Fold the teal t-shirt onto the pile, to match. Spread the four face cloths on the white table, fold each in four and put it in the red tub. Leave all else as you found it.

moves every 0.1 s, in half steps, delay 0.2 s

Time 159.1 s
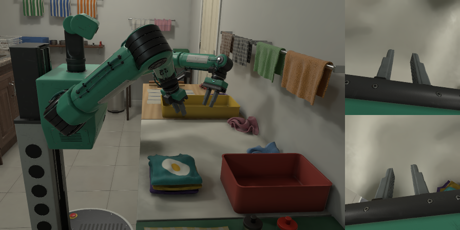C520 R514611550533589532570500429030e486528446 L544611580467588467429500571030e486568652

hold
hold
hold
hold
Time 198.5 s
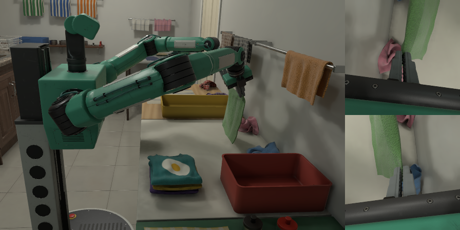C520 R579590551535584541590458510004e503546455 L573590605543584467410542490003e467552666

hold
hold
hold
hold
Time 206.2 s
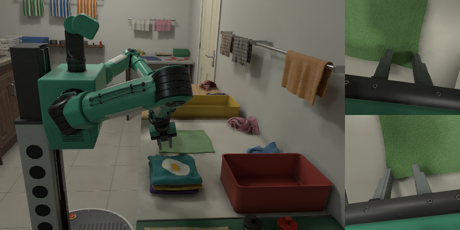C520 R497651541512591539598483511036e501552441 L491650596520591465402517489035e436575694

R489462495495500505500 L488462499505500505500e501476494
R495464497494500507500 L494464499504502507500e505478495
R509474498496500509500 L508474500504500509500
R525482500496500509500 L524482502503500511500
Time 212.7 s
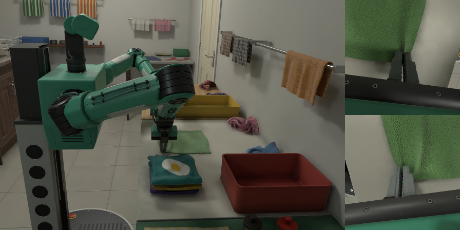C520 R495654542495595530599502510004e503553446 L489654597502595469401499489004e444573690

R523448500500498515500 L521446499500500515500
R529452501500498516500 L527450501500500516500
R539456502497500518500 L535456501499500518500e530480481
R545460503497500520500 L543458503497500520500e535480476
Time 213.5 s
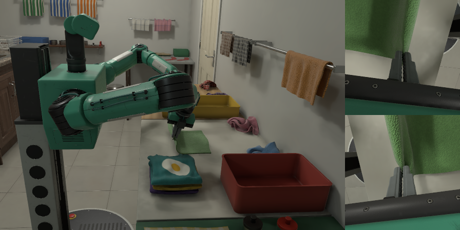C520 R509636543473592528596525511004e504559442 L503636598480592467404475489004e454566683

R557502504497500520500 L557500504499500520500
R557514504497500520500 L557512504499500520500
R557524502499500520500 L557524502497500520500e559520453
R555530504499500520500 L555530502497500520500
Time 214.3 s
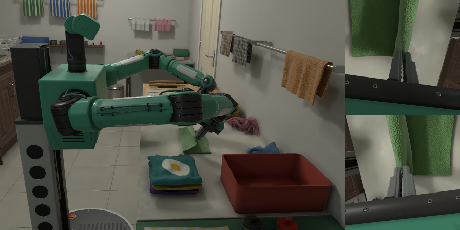C520 R534642545446581525584553510003e513576458 L528641600453580464416447491004e477574665

R523534500498500510500 L522534502499500510500
R515528500498500508500 L515526500500500508500
R506514500 L506512500
hold
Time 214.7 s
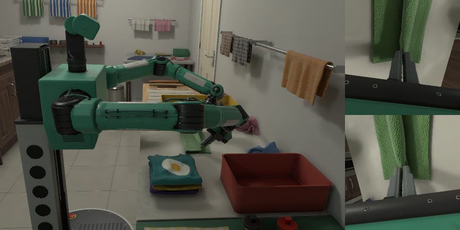C520 R540650546439576524579561508003e515584465 L534650601446575463421439492004e483581659

hold
hold
R500494498500500500525 L499496498500500500524
R500492498502498500500 L500494498500502500500
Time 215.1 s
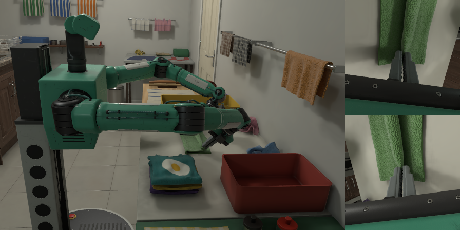C520 R541651546439575524578562508003e515585465 L535651601445575463422439491004e483581658

R499492498
L498496500
hold
R498498500
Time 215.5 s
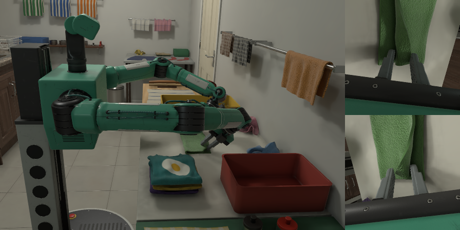C520 R541650546438575524578562509028e515585465 L535650600445575463422439492028e484581658

hold
hold
R510500501500502494500e501496511 L511498499501500496500
R522500502501502488500e502490515 L523498500501500490500
R530500504502500484500e499492512 L531500502502500484500
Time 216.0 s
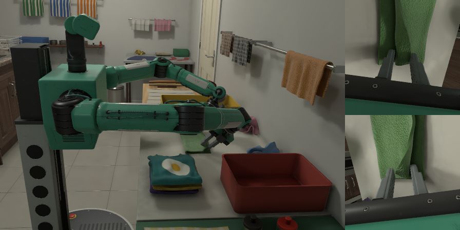C520 R542650546439576524579561509028e515584466 L536650601446576463421439492028e484581658

R532498504503500480500 L534498505503498480500
R529488501503502474500 L530486504502498476500
R521474497503502472500 L519476505503500472500
R512460493503500472500 L511462507504500470500
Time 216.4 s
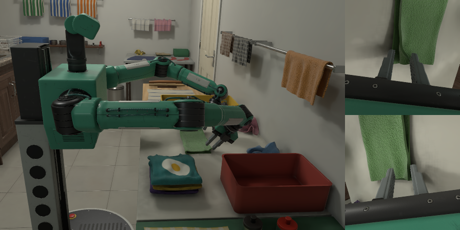C520 R549650547451583526587548509028e514580466 L543650601457583464413451490028e484579658

R504454491501500471500 L504454507504500470500e473460526
R496456491499500471500 L494454507505500472500
R486460488499498473500 L482458506507502473500
R477462486499498473500 L474462506508502475500
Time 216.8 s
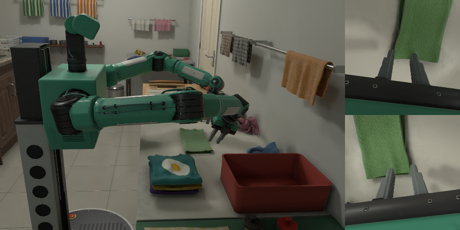C520 R551641545470591527595529510028e512570458 L545641603476591467405471489028e477571664

R470466488498500475500 L470466503508500477500
R471474491499500481500e481456479 L470474503505500481500
R477480492497500487500e485468486 L477480502503500486500
R487490495498500493500e493486494 L485490500502500492500
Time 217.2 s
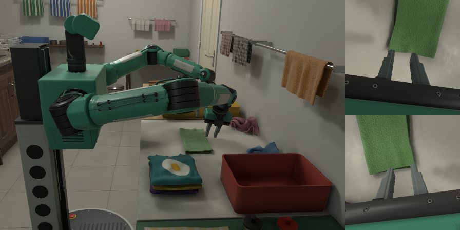C520 R546635543486596526599511510028e507560451 L539634604492596472401488489028e468564672

R495496497 L494496499
hold
hold
R494498500500506498505 L500498500501494502506
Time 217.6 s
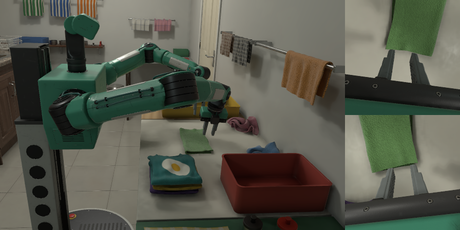C520 R544633542489596525599509510028e506557450 L538633604495596473401492489028e466563673

R489498503500512498500 L502498499503488505500
R484498504503520497500 L504498499507482506500
R483498508503526497500 L506498500509476506500
R481498512503530497500 L506496500508470508500e513484481
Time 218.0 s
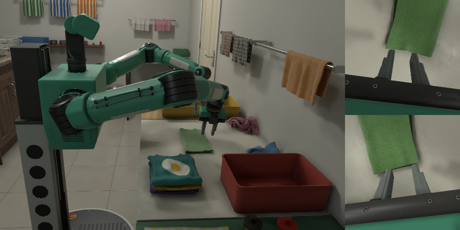C520 R543633543493596526600507502033e505555449 L538634604494597475402489481028e467562672

R479498517501532496500 L506496500508468508500
R478498521501534494500 L506498500508468508500
R478498523501534494500 L504500499508468508500
R477500527503534495500 L504500499508468508500
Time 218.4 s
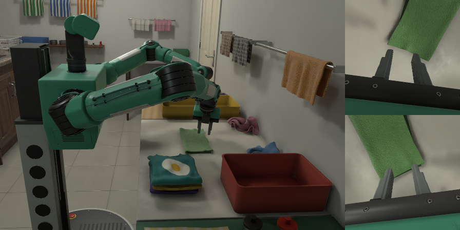C520 R539633547503596528598504478033e503549451 L540633605493598480410485459034e469559669

R478500529503534497500 L504498499508468508500
R478500531501534496500e489458551 L504498499508468510500
R479500534501534494500e487456559 L502500499508468510500
R478498538503532495500e486458564 L502500500508468508500
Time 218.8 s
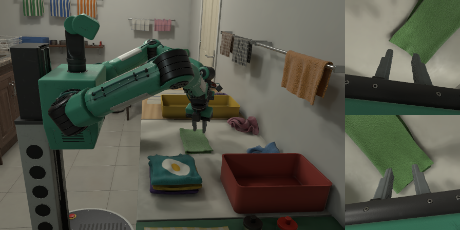C520 R535634553513595527589501454033e501541459 L541633605491598483424482438034e471557665

R478500538503532497500 L500500498508470508500
R478500538501534496500 L500500498508470508500
R479500542501534494500 L502500499510468509500e515488475
R478500544501534494500 L500498498510468509500
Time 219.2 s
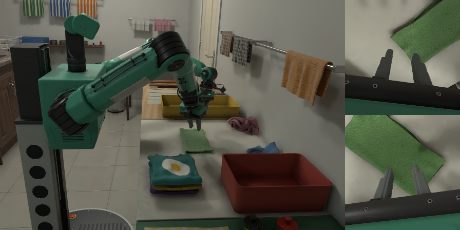C520 R530634561523594524575499434033e496531473 L542634605487598487442482421034e473555662

R478502544503534497500 L499498498508468508500e514504485
R479502542503534497500 L499500496508468508500e515518491
R480502546501534494500 L501502496508468508500
R479502548501532494500e481500574 L499504496508470508500
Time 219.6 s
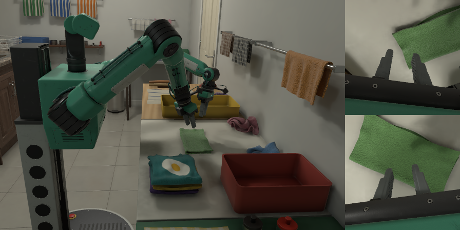C520 R526634571532593519556497417033e490525491 L543634605484598490464485408034e476554659

R477508550503532497500e499518560 L497506495511468507500
R480518555505532497500e515538555 L498518491513468505500
R480530561504532499500e524556558 L497530487514470503500e518518486
R480538563504530499500e529570557 L497538487512472503500e518534492
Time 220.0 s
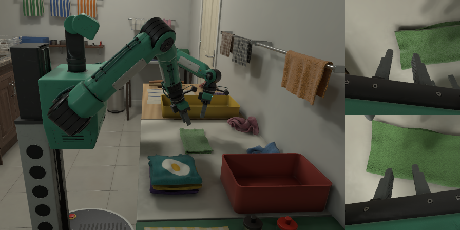C520 R522637583539592512535497406033e488527506 L543636604480598493487491401034e478554655

R480540563505528497500e530576553 L497540489510474502500e519528488
R483532551503522497500e526568542 L497532489510478502500e517516484
R489522536502516499500e522556528 L495520488508484502500
R494510515e514534512 L496510493
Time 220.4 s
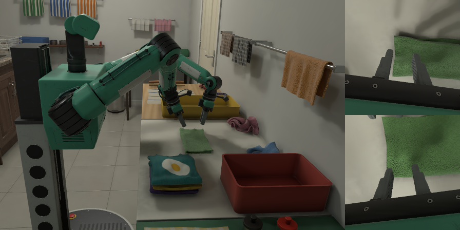C520 R519645596542591506515499401033e493541517 L542645602479598497506499400034e481558653

hold
hold
hold
R498498500
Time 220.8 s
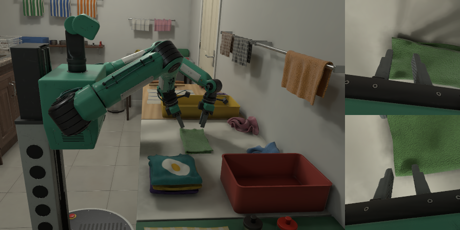C520 R518646598542591505512500401033e494545518 L542646601479598498510500400034e482559652

R499500498 L499500498
R501508496500502500500e511516499 L497508495500498498500
R501516494e518526494 L498516493
R502522492e520532493 L500520492
R502522492e518532492 L500522492
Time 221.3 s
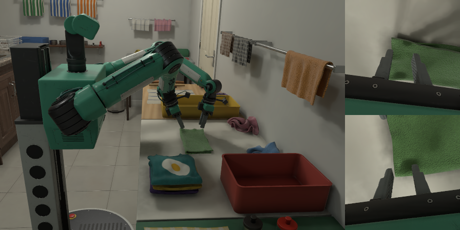C520 R519648598542591504511500401033e496547518 L542648600479598498510500401034e482559652

R501522494e518532492 L498520491
R501518494e518532494 L498518493
R501512494 L499510496
L499504498
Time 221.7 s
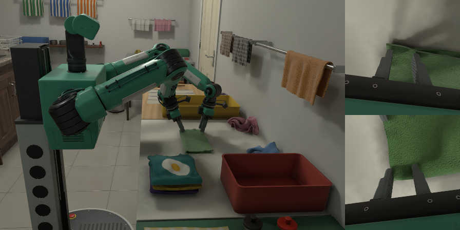C520 R519653597542591504511500401033e499553516 L542653599479598498510500401034e484562651

R499500498
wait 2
R499502498 L499500498
L497502497
L497504497
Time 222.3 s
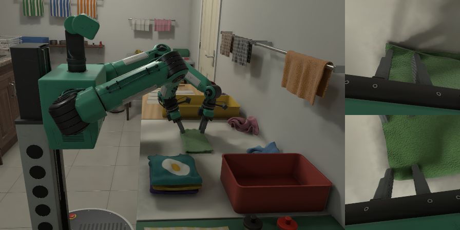C520 R519654597542591504511500401033e500554516 L542654599479598498510500401034e484562651

R500502498 L496504499500498500500
R500504498
L498502500
hold
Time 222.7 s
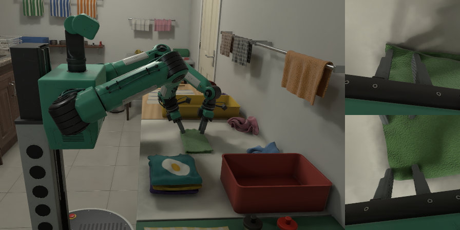C520 R520654597542591504511500401033e500554516 L542655599479598498511500401034e484563651

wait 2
R499502498502502500493 L499502498500500500493
L499504498
R498504500500500500493 L499504498500500500493
hold
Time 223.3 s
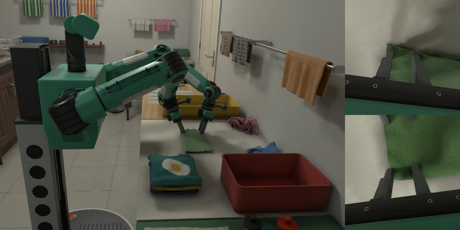C520 R520654596542591505510500401027e500554516 L542655599479598498511500401027e484563651

R498504500500500500493 L498504500500500500493
hold
R499504498500500500495 L498504500500502500495
hold
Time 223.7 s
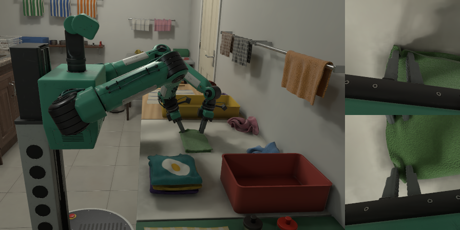C520 R520654597543590504510500401014e500554516 L542655599479598497512500401014e484563651

R499504498500500502497 L496506499500500500497
hold
L498504500502500500497
R499506498
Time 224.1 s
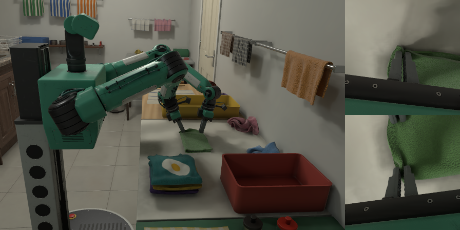C520 R520654597542590504510500401007e500554516 L542655599480598497511499401004e484563651

R499506498502500500497
R498504500502500500504
R499506498500500500504
L499506498500500500504
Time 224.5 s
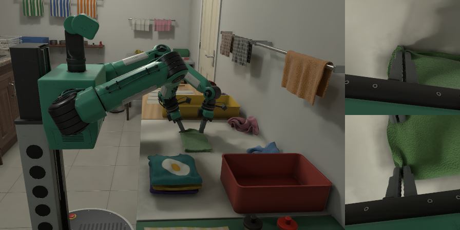C520 R520654597542590505510501401005e500554516 L542655599479598498511500401003e484563651

R497504497
hold
hold
hold
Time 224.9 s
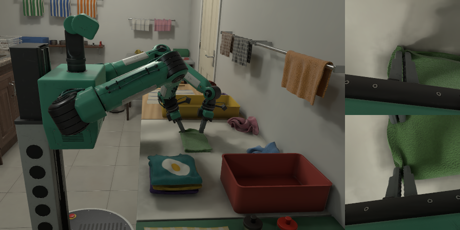C520 R520654597543590505510500400006e500554516 L542655599479598498511500401003e484563651

R497500497501498502500e509512490 L499498498502500499500
R497494495503498503500e515516481 L499490496504500499500
R498484491505500503500e518512471 L500480492506500501500
R497476489506500501500e515502467 L499472489508500502500
R497472489508498502500e512500468 L499468487508502500500
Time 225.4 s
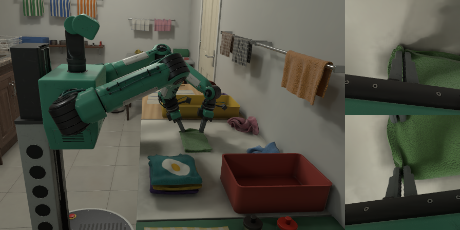C520 R520652596541591507511502401005e502555512 L542653598479598500511502401003e485561650

R497472489508500502500 L499468489508502500500
R498476491506500501500 L500472492506500500500
R498484493 L500480494
R497492497502500500500 L499490496502500500500
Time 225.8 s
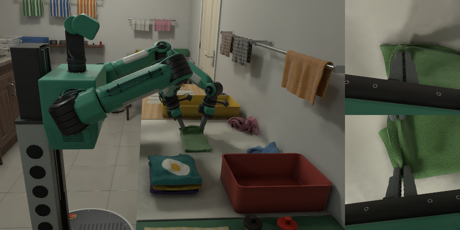C520 R520647594541591511511507401005e504553506 L542647596479598505511508401003e485557646

hold
R499498498
L500498500
R499500498 L498498500500500498540
R498508501498500500500 L495500503497500495540
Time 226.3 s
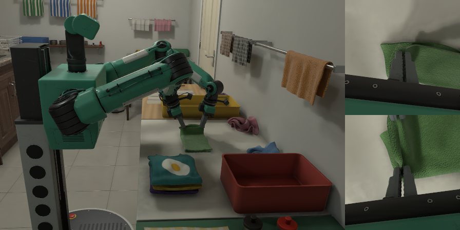C520 R520646594540591512511508401005e504553505 L542646596478597506510509401003e485557646

R497514505494500499500 L494502507495500495538
R496518507492500498500 L493502511493500494500
R499520506492500498500 L493502511494500492500
R499520506494500499500 L492502508494500492500
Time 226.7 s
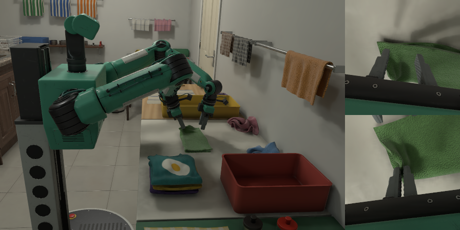C520 R519649595541591509511505401005e503555509 L542647597481598504511506401051e483557649

R497516505494500499500 L492502506494500492500
R497510503 L495502503
hold
hold
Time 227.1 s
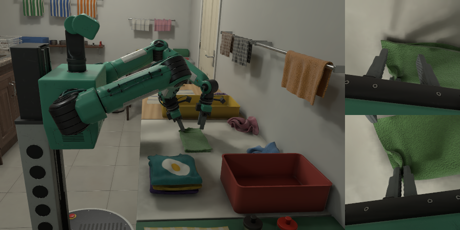C520 R519653596542591505511501401005e503557513 L540648599487599499511500401051e480557654

hold
R499498498 L494506499
L490514499e504522507
L490520498e503530511
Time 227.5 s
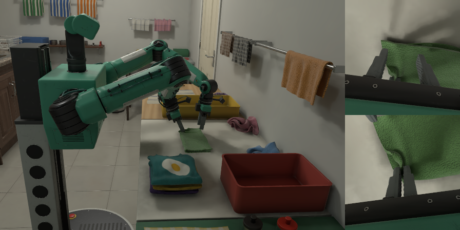C520 R519653596542591505511501401005e503557513 L540648599487599499511500401051e480557654

L492520498e504528509
L490518498
L490516498498502500500
hold
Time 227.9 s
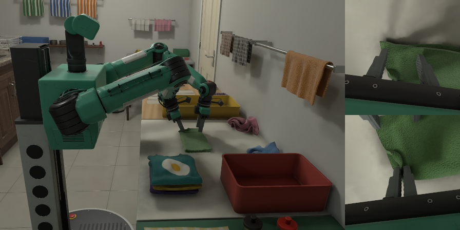C520 R519653596542591505511501401005e503557513 L539652599487599499511500401051e480562656

L497502497500500500500
L499498498
hold
hold
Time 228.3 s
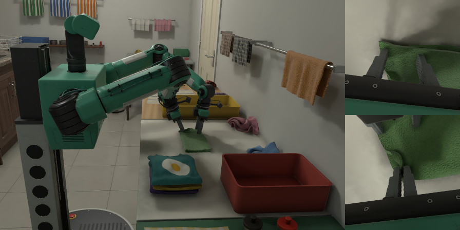C520 R519653596542591505511501401005e503557513 L538654599487599498510500401051e480563657

L499502498
L499506498
L497508497
L496508499
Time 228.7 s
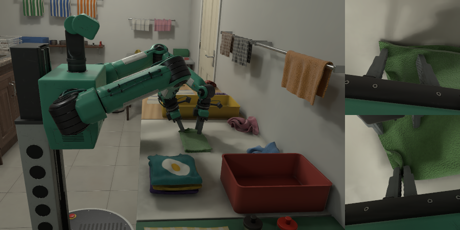C520 R519653596542591505511501401005e503557513 L538655599487599499510500401051e481563657

hold
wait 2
L496506499500500502493
hold
L498506500502500500493
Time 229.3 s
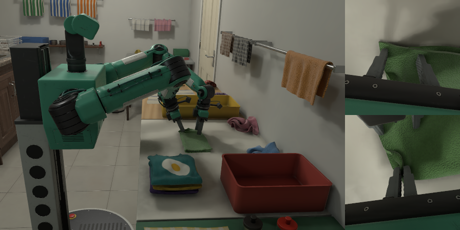C520 R519653596542591505511501401005e503557513 L538655599487599498510500401051e481563657

L498506500502500500500
L496506499500500500493
hold
L496506499502500500493
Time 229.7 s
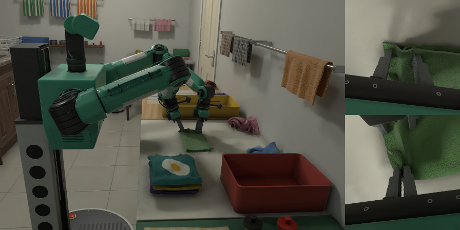C520 R519653596542591505511501401005e503557513 L538655599487599498510500401031e481563657

hold
L498506500500500502493
L498506500500500502500
L498506500500500500493
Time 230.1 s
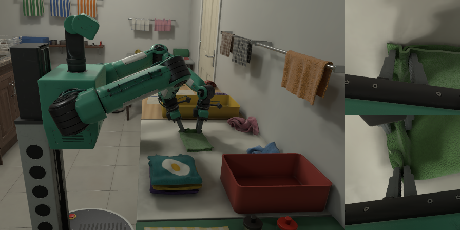C520 R519653596542591505511501401005e503557513 L538655599487599499510500401018e481563657

hold
L496506499502500500495
hold
L498506500502500500497
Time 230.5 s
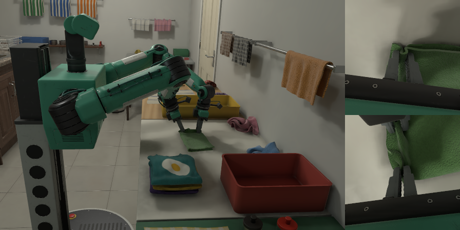C520 R519653596542591505511501401005e503557513 L538655599487599498510499401010e481563657

hold
L496508501500500500497
hold
L498506501
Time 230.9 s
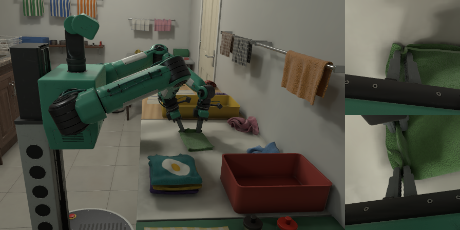C520 R519653596542591505511501401005e503557513 L538655599487599499510500401008e481563657

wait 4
L496508499
hold
hold
R500488494502498500500 L497494497505500503500
R501474490506498500500 L498482493509498504500
R503460482512498501500 L500466485513496505497
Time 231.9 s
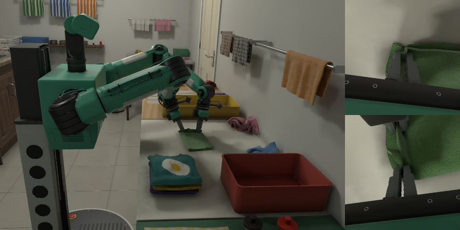C520 R519653596542591505511501401005e503557512 L538655599487599499510500401008e481563656

R501454473516496502500 L501454480517496506500
R503454466520494503500 L503452472519496507500
R504456462520494503500e510478420 L505458466521494507500
R506460454520496503500 L506466462521494505500
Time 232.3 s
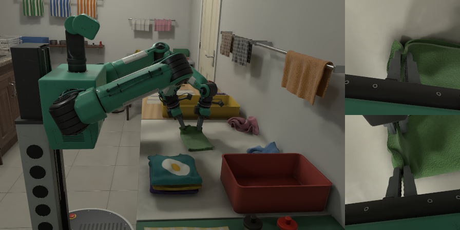C520 R520645592541590515514510401005e505552500 L538648596482598508513511401008e484558648

R505462448520496503500 L506470458522494503500
R507470442522494503500 L507476454522494503500
R507478440522494503500 L508482451522494503500
R508490438522494503500e504518396 L508492451522496503500
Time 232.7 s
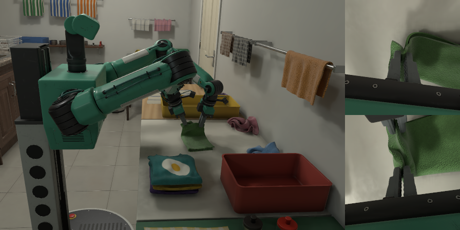C520 R521637583538588530517525405005e506549480 L540641588478595522516526405007e489554634

R508500438521494505500e500524395 L508500452524494504500
R508508438523494506500e498538394 L508506452524494504500
R507514440523494506500e495548398 L508510452524494504500
R505520448519494505500e494550410 L507516456522494503500
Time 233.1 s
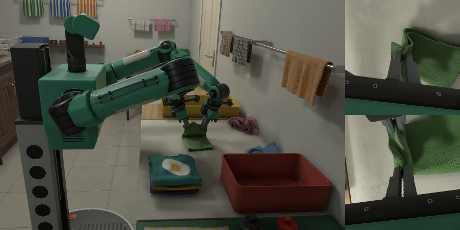C520 R523635569533583545520541411005e506553457 L542640578473589536519542411007e495556616

R504528453517496504504e492552426 L506520462520496503500
R503536464516498504500e494552443 L505526472516498504500
R501540471514498503500e495552453 L503530480514498503500
R501536480510498502500 L502528486510498501500
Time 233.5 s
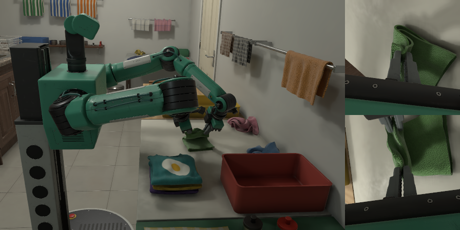C520 R525641558529576558521554418004e505564440 L544644568469582548520555419007e498563600

R500530485506498501500 L500522492508500500500
R498516493 L500510498
hold
R497498503500500500500
